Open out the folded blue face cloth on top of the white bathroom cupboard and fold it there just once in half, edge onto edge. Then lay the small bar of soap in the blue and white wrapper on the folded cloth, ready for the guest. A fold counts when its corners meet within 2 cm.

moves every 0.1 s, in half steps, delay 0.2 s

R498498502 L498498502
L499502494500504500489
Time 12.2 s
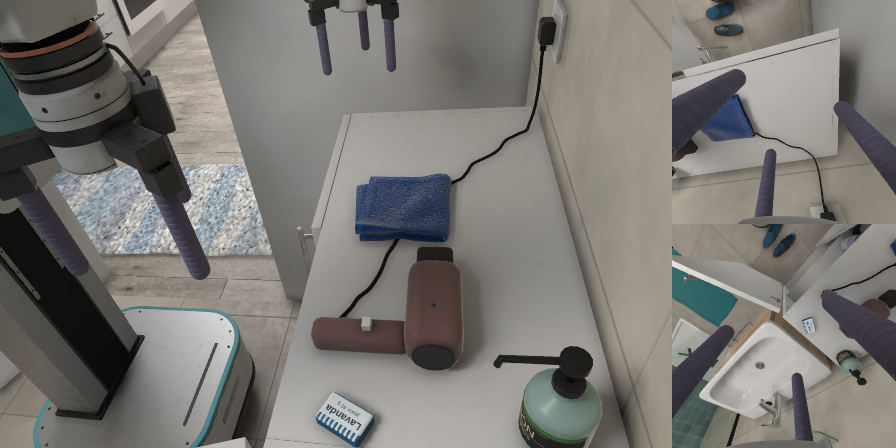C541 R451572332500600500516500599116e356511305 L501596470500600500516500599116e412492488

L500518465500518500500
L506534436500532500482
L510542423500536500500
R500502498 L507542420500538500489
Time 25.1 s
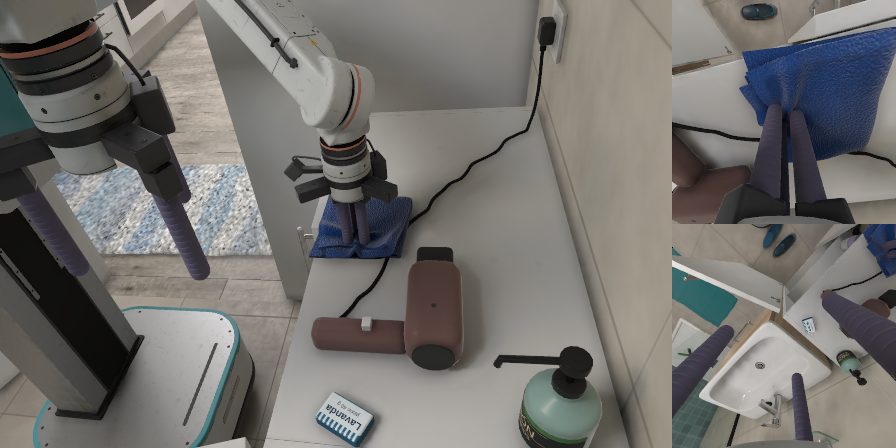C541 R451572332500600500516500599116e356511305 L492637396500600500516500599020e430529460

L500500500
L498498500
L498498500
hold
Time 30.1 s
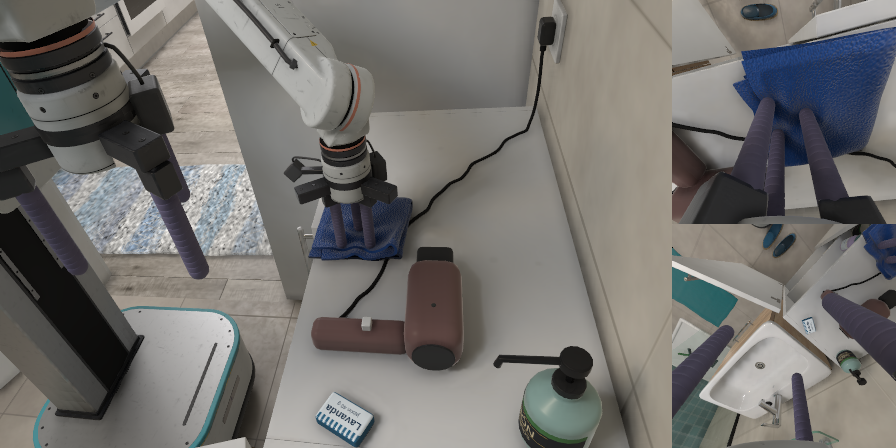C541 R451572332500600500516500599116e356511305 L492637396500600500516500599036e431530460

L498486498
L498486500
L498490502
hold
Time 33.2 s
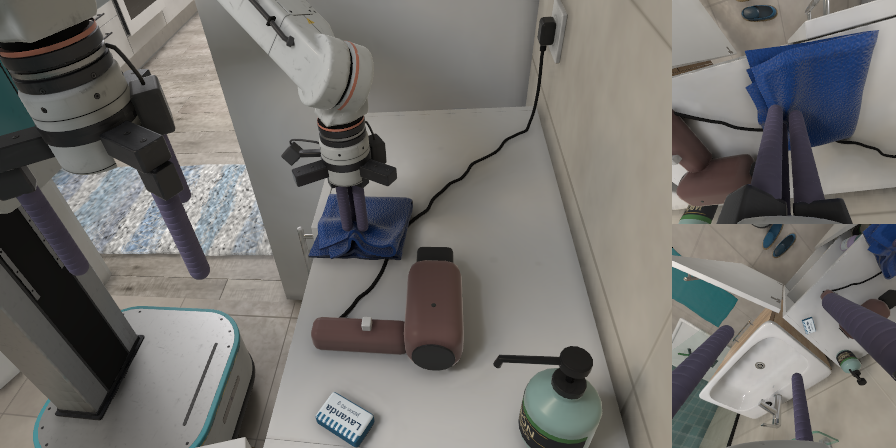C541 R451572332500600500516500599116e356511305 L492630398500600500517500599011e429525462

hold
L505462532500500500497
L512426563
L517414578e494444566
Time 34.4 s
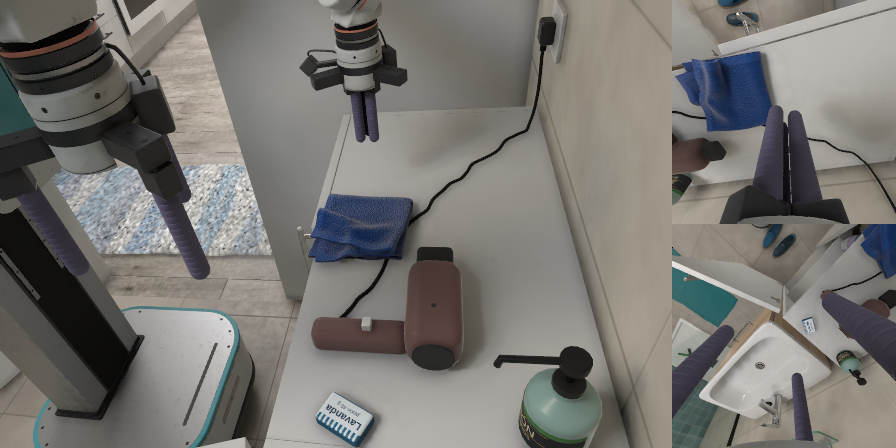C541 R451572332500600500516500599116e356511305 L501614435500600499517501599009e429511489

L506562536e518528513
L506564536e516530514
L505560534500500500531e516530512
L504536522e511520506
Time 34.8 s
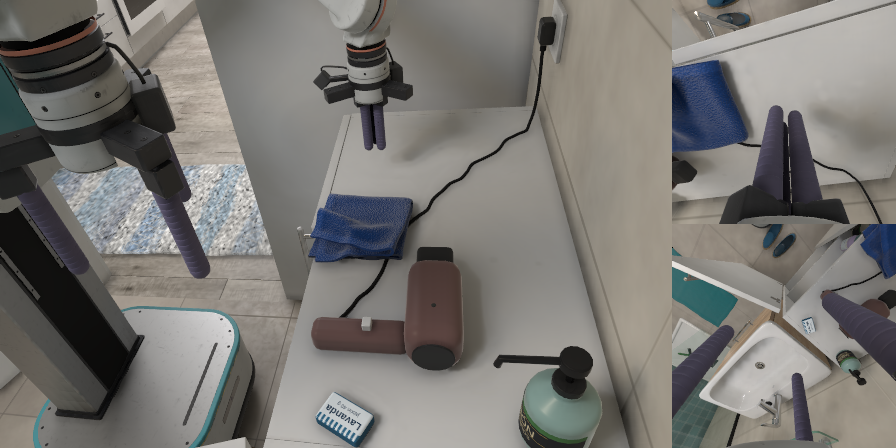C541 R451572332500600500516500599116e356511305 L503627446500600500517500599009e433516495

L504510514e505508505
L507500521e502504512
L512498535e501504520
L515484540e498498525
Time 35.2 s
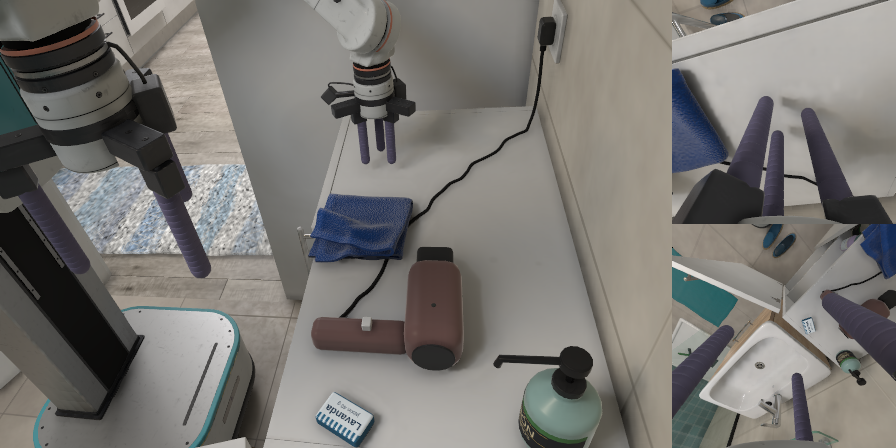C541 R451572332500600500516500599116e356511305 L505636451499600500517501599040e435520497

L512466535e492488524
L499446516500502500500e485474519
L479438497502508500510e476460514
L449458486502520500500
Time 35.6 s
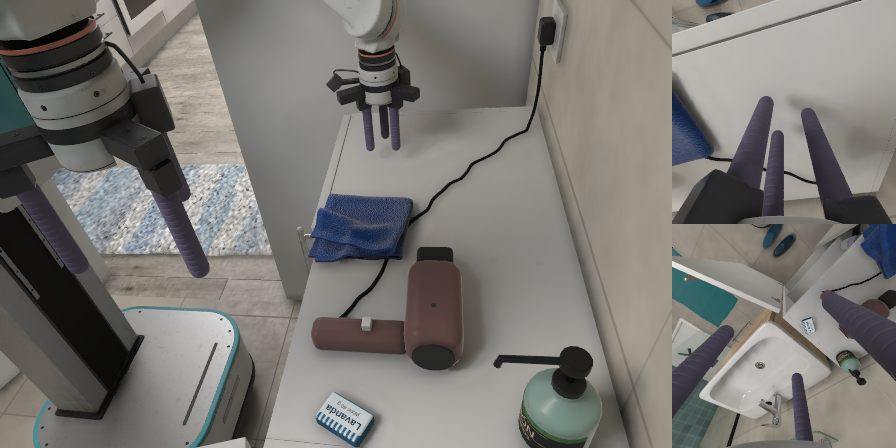C541 R451572332500600500516500599116e356511305 L508633459500600499517501599040e435519502

L428488481500528500500
L447500486500520500500
hold
hold
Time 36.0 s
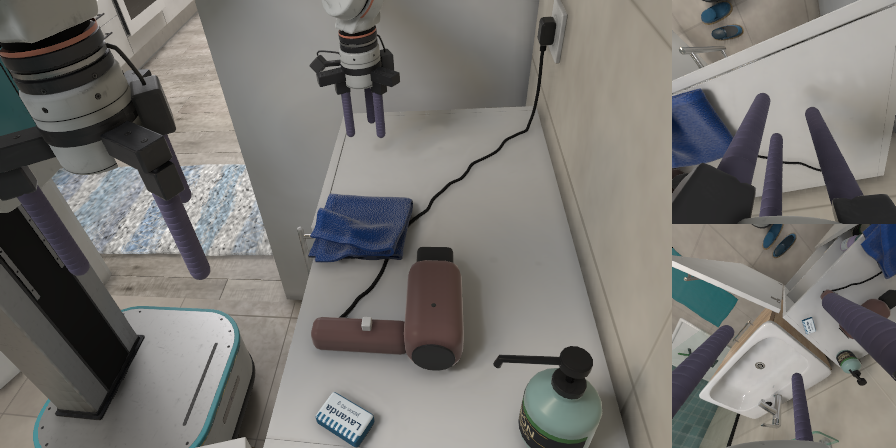C541 R451572332500600500516500599116e356510305 L498624457500600500530500595050e429510505

hold
hold
hold
hold
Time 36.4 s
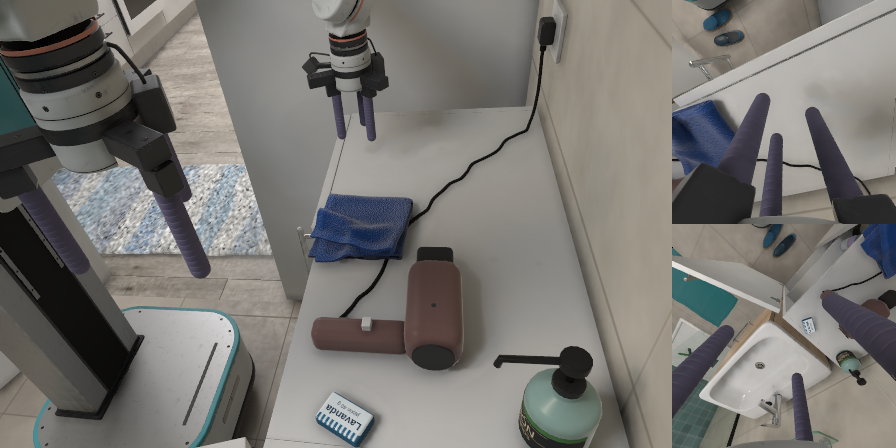C541 R451572332500600500516500599116e357510305 L497625456500600500533500594050e428510505

hold
hold
hold
hold
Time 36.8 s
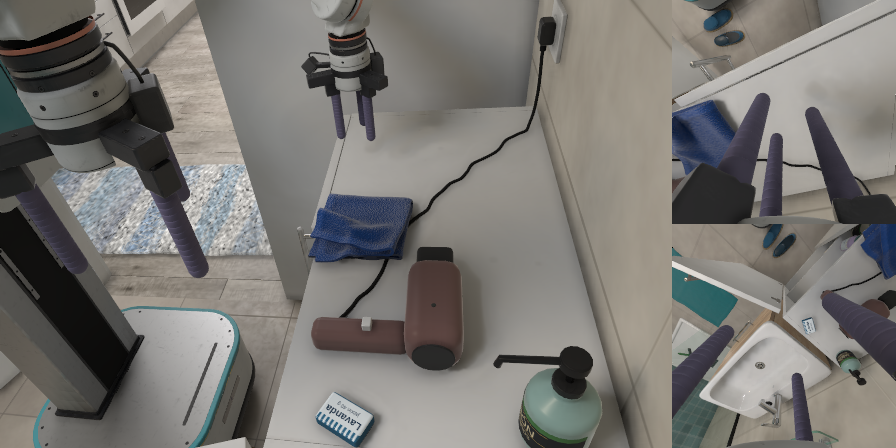C541 R451572332500600500516500599116e356510305 L496624456500600500533500595050e428510505

L498500498
L498498498
hold
hold
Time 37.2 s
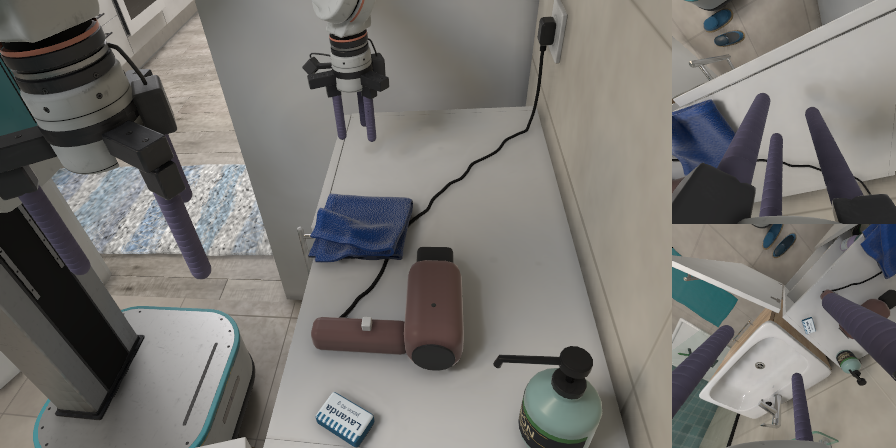C541 R451572332500600500516500599116e357510305 L496625456500600500533500595050e429510505

hold
hold
L497500458500500500496
L494502414500500500493
L492502398500498500500e509514432
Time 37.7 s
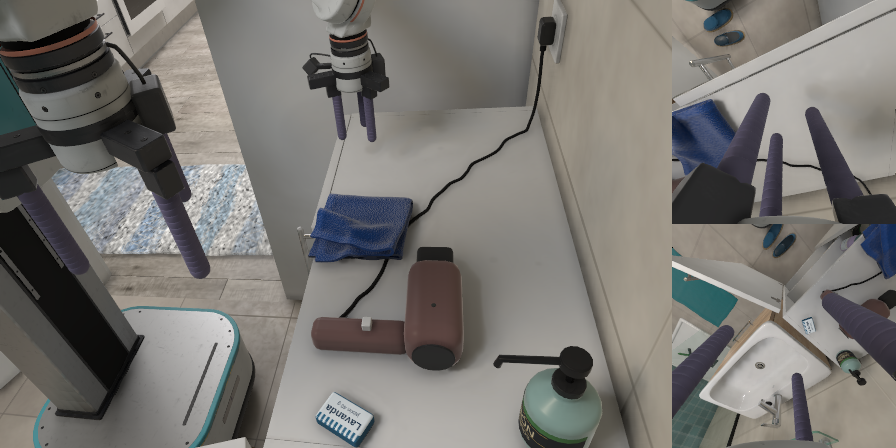C541 R451572332500600500516500599116e357510305 L497625456500600500533500595050e429510505

L492500398500498498490e508518434
L492500402500498498500e505520432
L493500404500498500497
L493500404
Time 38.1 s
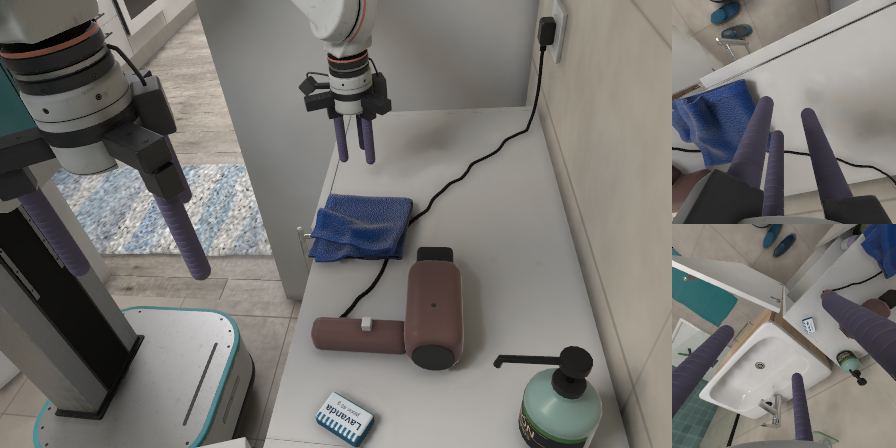C541 R451573332500600500516500599116e357511305 L496625435500600500532500595040e431513491

L492502402498500498496
L494502402498498498500
L493504408
L494518428
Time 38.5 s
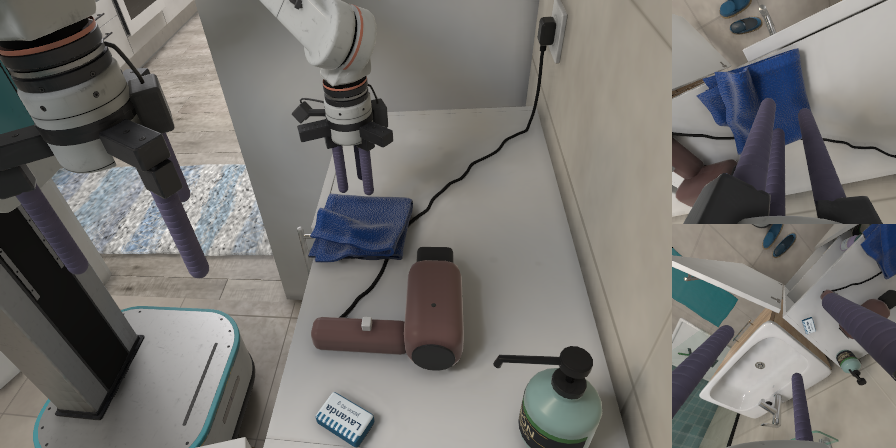C541 R451572332500600500516500599116e356511305 L494626413500600500531500595033e431519474

L495534454e507544466
L497542480
L499542496
L501524504
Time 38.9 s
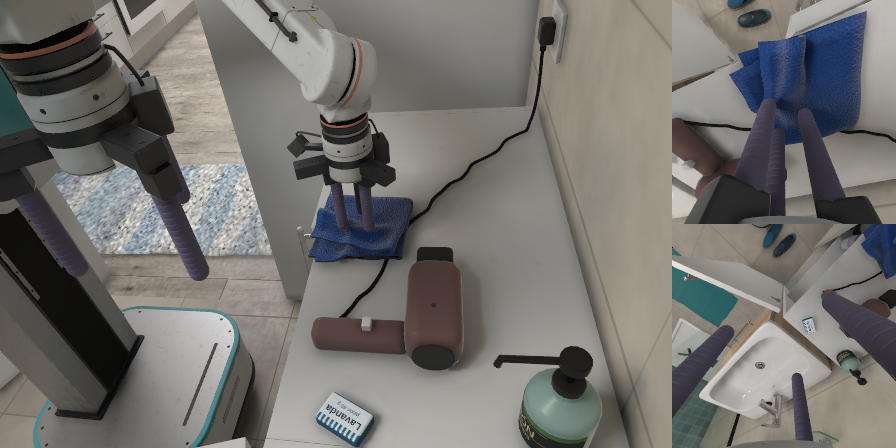C541 R451572332500600500516500599116e356511305 L493630396500600500530500595033e431528462

L498506502500500498497
L498498502
L498500502500500500500
hold
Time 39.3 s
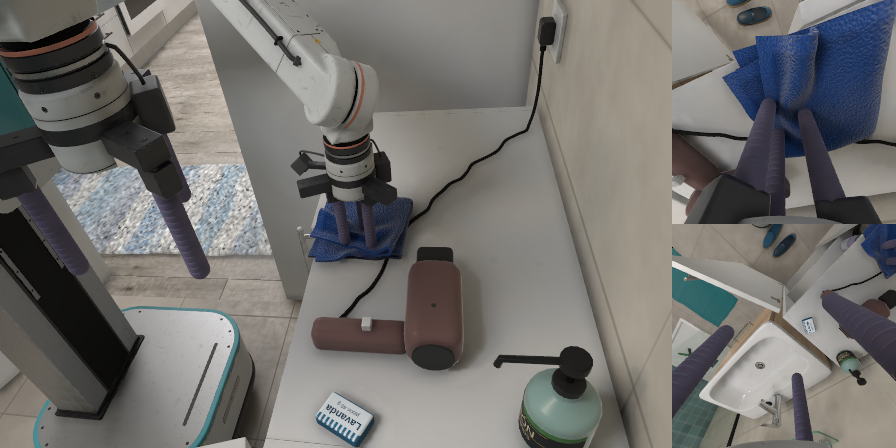C541 R451572332500600500516500599116e356511305 L493636396500600500530500595031e432531461

hold
hold
hold
L498498502
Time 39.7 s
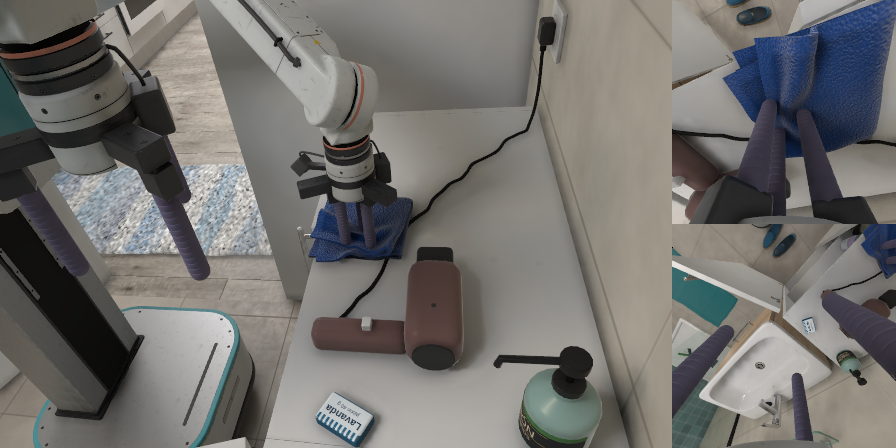C541 R451573332500600500516500599116e356511305 L493636396500600500530500595030e432531461

hold
L499498504
hold
L499498504
hold
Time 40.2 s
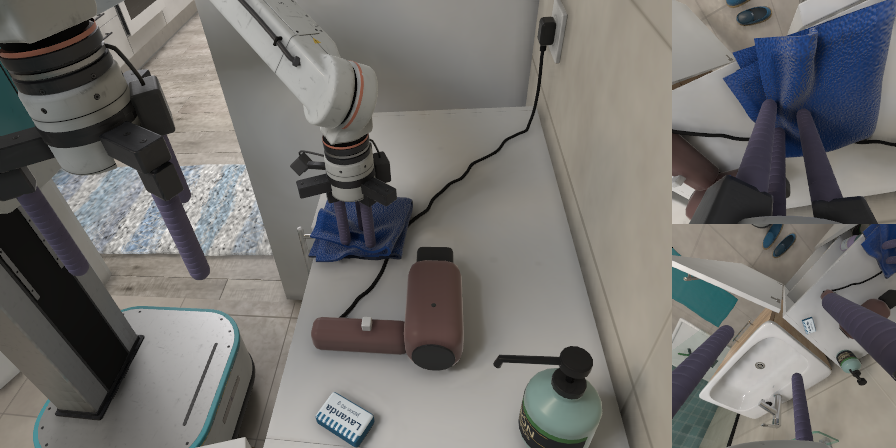C541 R451572332500600500516500599116e356511305 L493636396500600500530500595030e432531461

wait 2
L498502502
L499506504
L499506504500498500500
L499504504500498502494
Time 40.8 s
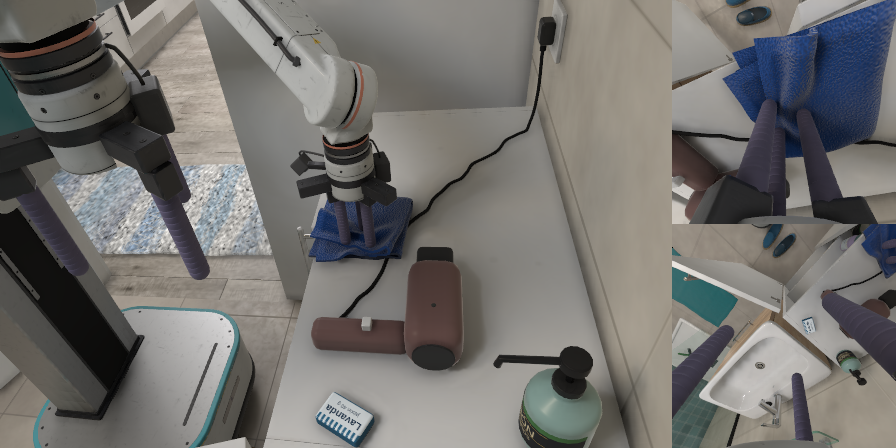C541 R451572332500600500516500599116e356511305 L493637396500600500530500595030e432531461

hold
L499500504498500500490
L499500504
L499500504500500500494
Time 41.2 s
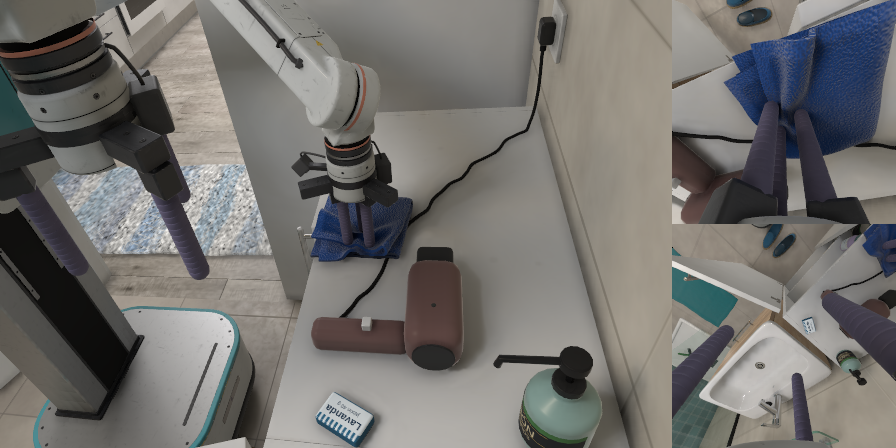C541 R451572332500600500516500599116e356511305 L493637396499600500529500596019e432532461

L499500506
hold
L499500506
L499498506
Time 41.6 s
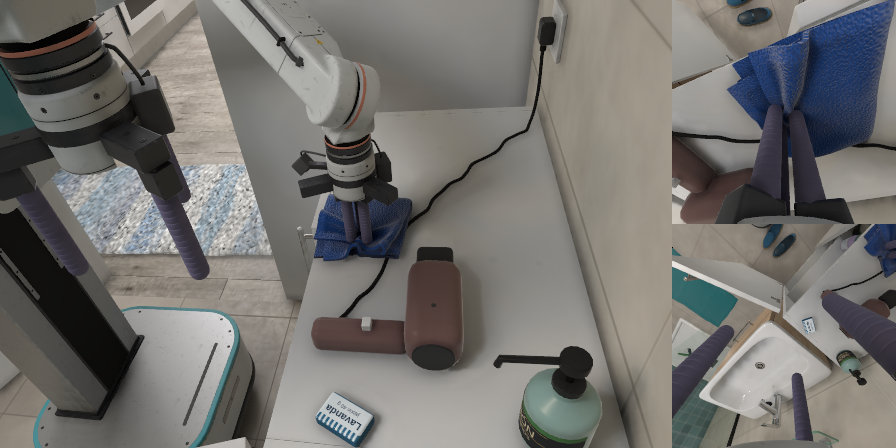C541 R451572332500600500516500599116e356511305 L493637397500600500529500596013e432532462

L501484508
L500468510
L500460510
L500462510
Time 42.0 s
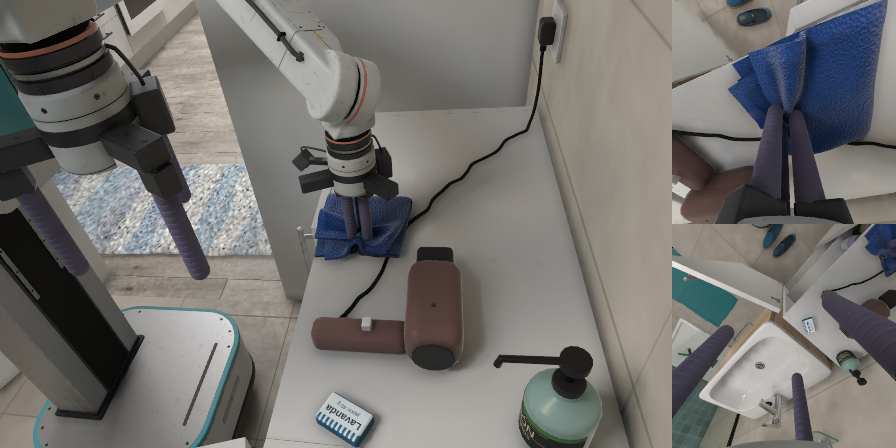C541 R451572332500600500516500599116e356511305 L494635398500600500529500596012e432531462

L499474506
hold
hold
hold
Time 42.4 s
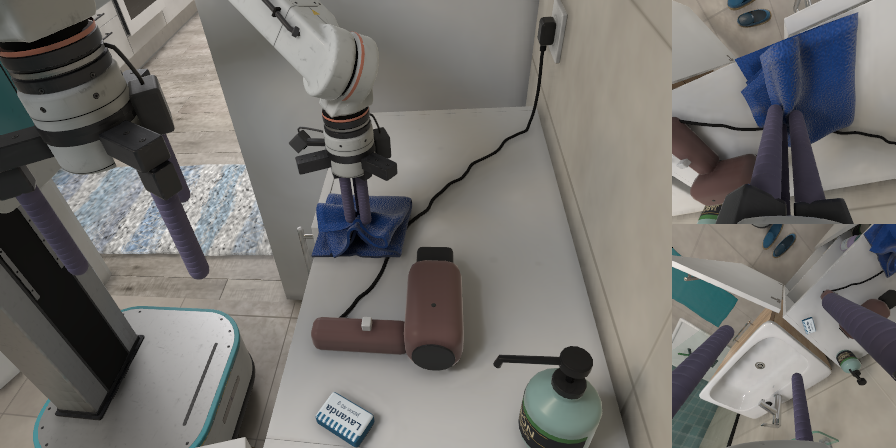C541 R451572332500600500516500599116e356511305 L494629400500600500529500596012e431526464

hold
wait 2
L502486512500500500497
L503472520
L504466522500500498497
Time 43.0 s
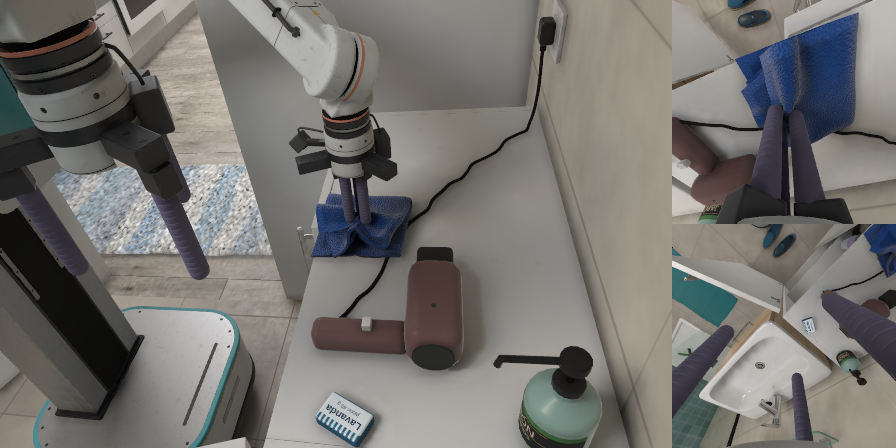C541 R451572332500600500516500599116e356511305 L494629400499600500529500596012e431526464

L501470520
L500482514
hold
hold
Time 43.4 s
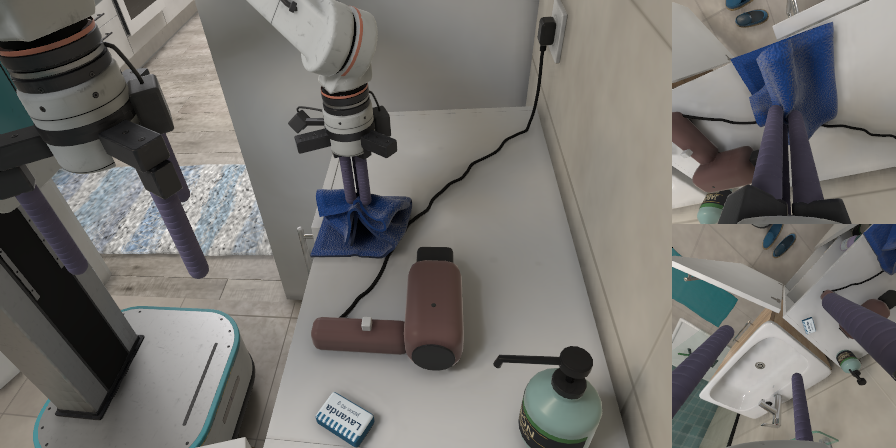C541 R451572332500600500516500599116e356511305 L495622404501600500529500596010e430521467

L500498500
hold
hold
L496498503
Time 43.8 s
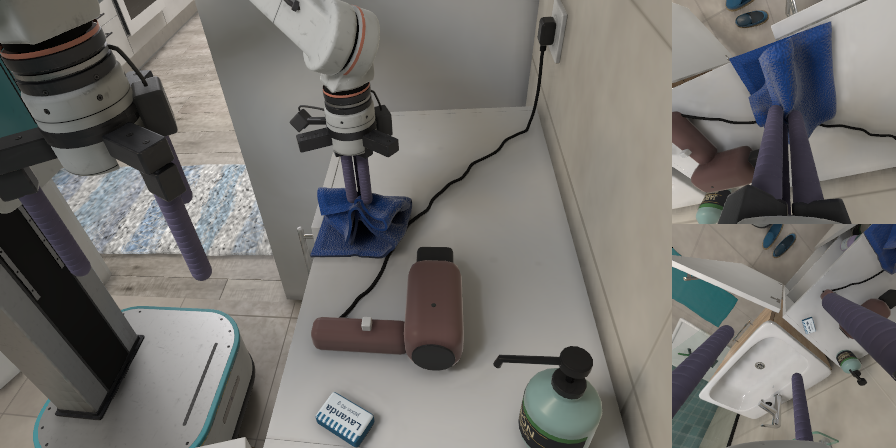C541 R451573332500600500516500599116e357511305 L495622404500600500529500596010e430521468

hold
hold
hold
hold
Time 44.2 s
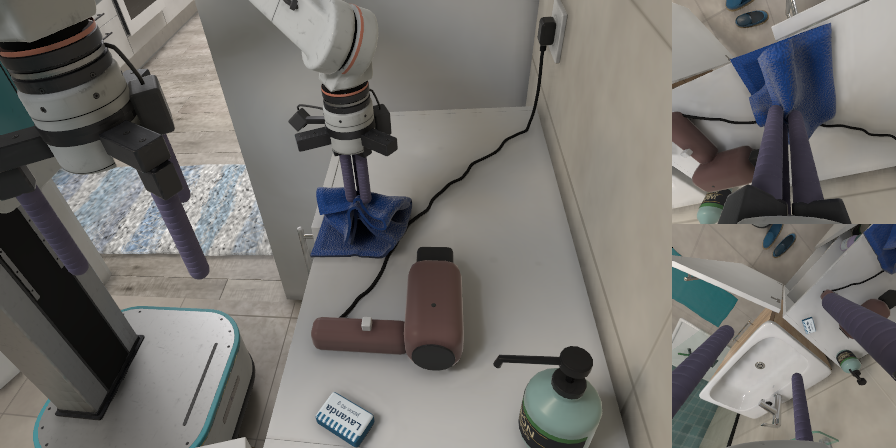C541 R451573332500600500516500599116e356511305 L495622404500600500529500596010e430521468

hold
L496496503
hold
hold
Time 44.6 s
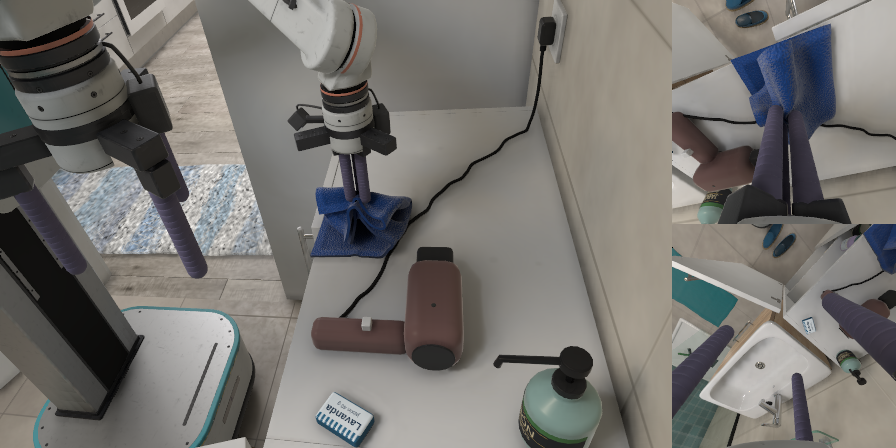C541 R451572332500600500516500599116e356511305 L495622404500600500529500596010e430521468

hold
hold
hold
hold
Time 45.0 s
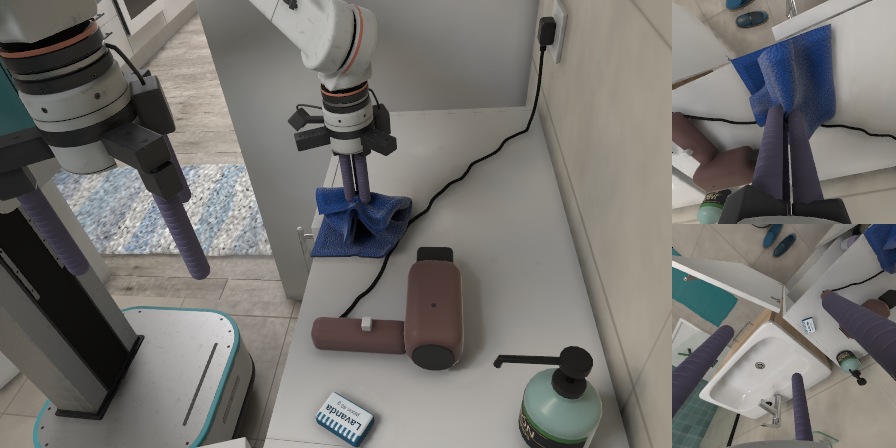C541 R451572332500600500516500599116e356511305 L495622404500600500529500596010e430520468

L505472521500502500500e504490522
L508450539
L507462531
L498488512
hold
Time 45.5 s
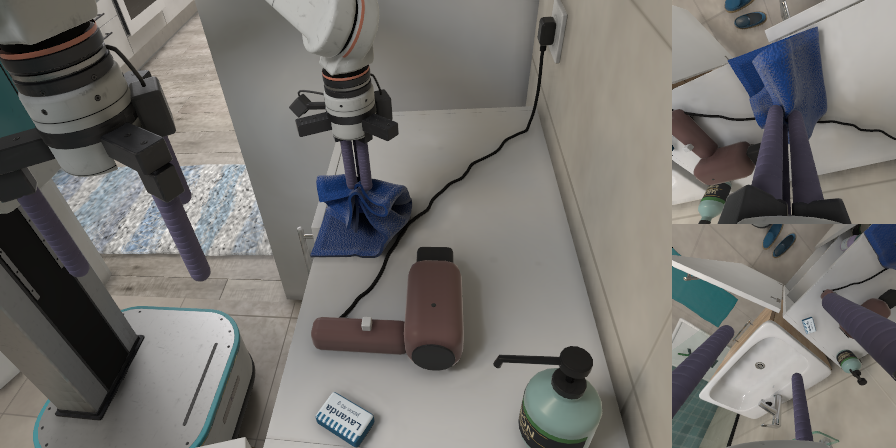C541 R451573332500600500516500599116e356510305 L496616408501600500530500595010e430517472

hold
hold
hold
L498498502
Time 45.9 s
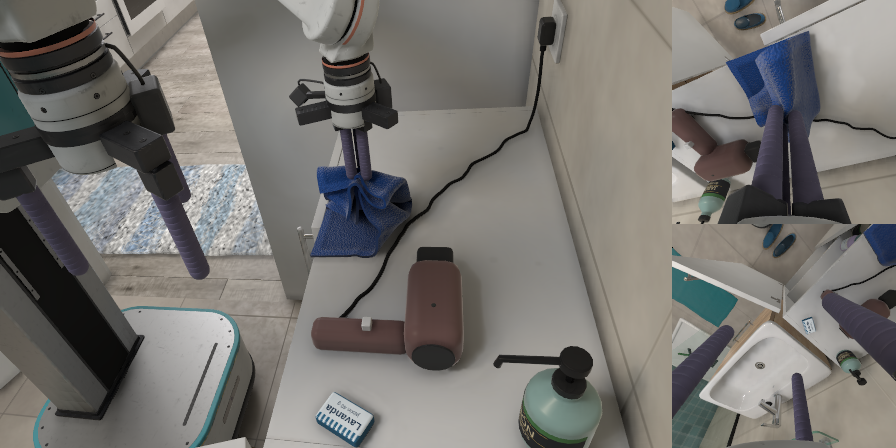C541 R451573332500600500516500599116e356510305 L496615409500600500530500595010e429517473

L500500502
hold
hold
hold
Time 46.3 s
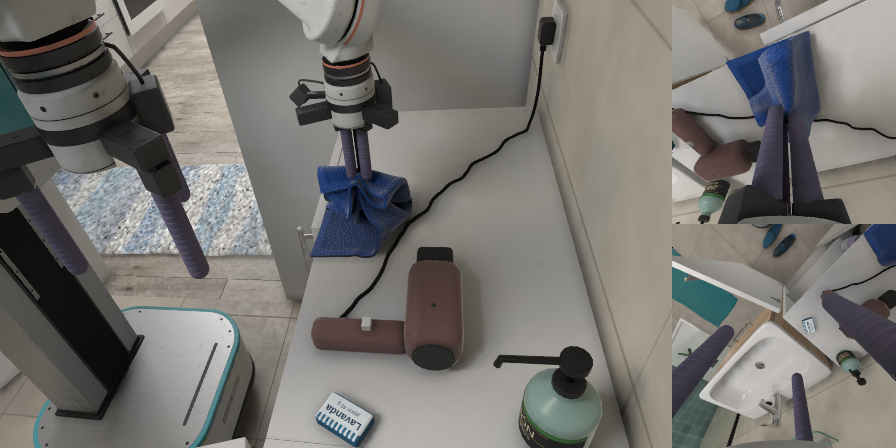C541 R451572332500600500516500599116e356510305 L496615409500600500530500595010e430517473

hold
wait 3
L496514488
L496530474
L497536470
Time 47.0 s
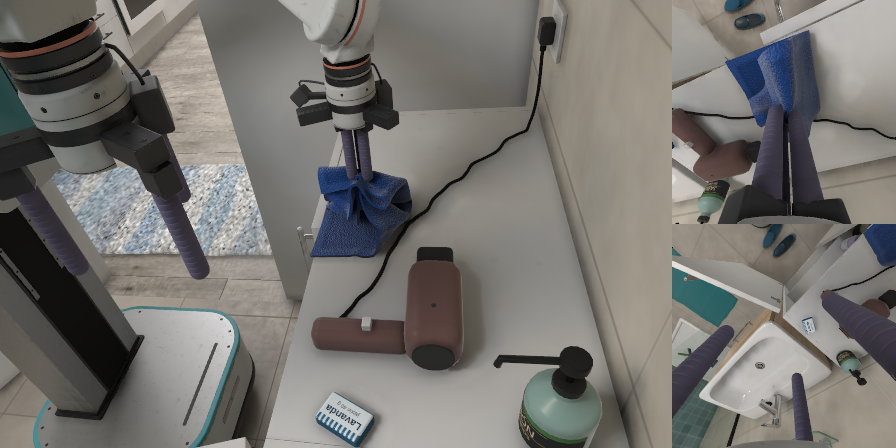C541 R451572332500600500516500599116e356510305 L496615409500600500530500595010e430517473

L500532474
L502528477
L503524481
L499524484
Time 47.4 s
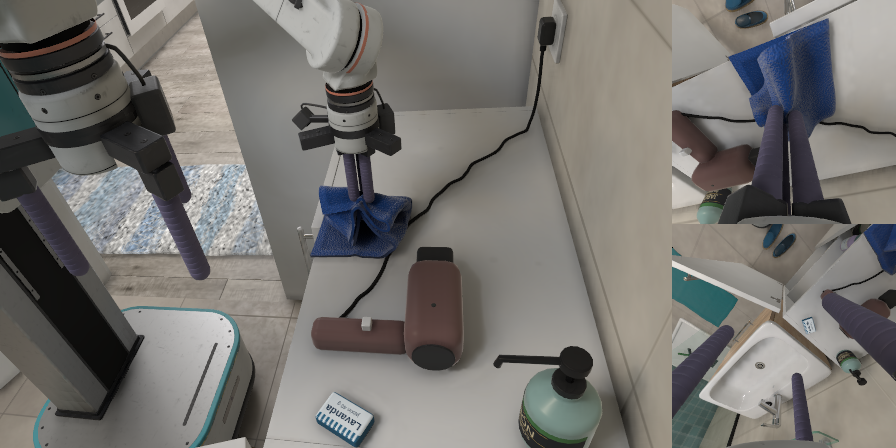C541 R451573332500600500516500599116e356510305 L496623403500600500530500595010e431523467

L494522489
L495512495
hold
hold
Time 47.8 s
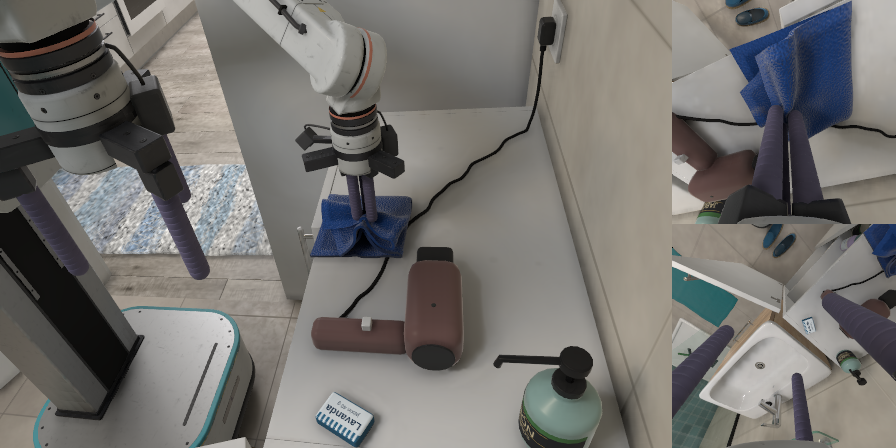C541 R451572332500600500516500599116e356510305 L496628399500600500530500595010e432528463

hold
hold
L498498502500498500505
L498494502
L497490507
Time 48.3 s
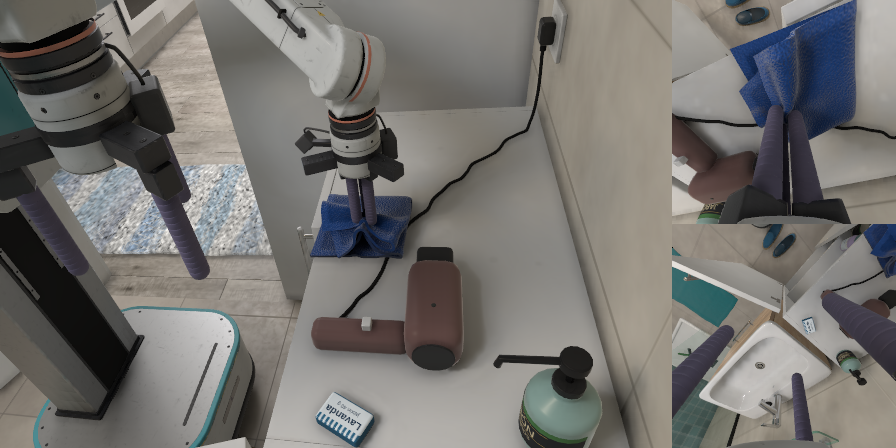C541 R451572332500600500516500599116e356510305 L496629399500600500530500595010e432528463

L497486509498500500500
L498484511
L500486510
L499492506
